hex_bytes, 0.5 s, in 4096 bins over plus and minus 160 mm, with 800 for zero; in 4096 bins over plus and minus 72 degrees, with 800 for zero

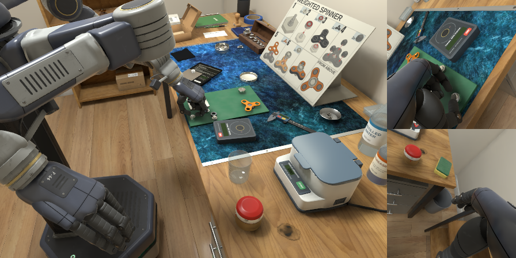R -184 407 247, 0 100 0, 97 0 -26, 96, tips 15 -12 123, 21 106 124, 4 106 125, -13 107 122, -28 104 102. L -29 577 751, 0 100 0, -97 0 24, 6, tips 18 -32 106, 18 -62 108, 7 -44 74, -10 -40 66, -21 -39 59. Base. Camera 594, -3 65 76, 100 5 0

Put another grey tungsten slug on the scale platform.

8008008008008008000008008008008008008008008008008008008008008008007237257377FF80078DE8780081B8008007E67F4800800800800800800800800800800800800
